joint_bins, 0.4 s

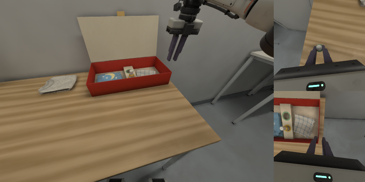R joints 115 12 -109 33 -63 98 12, 630 -189 965, 8 6 -99, 14 -99 -5, 24. L joints 100 140 -70 118 91 -93 9, 159 633 890, 35 23 -91, 53 -85 -1, 25. Torso joints 193. Base. Head 0 43. Camera 153 0 1168, 73 0 -68, 0 -100 0

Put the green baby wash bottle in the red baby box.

128 128 128 128 128 128 128 48 124 124 138 124 132 122 129 38 128 128 128 128 128 128
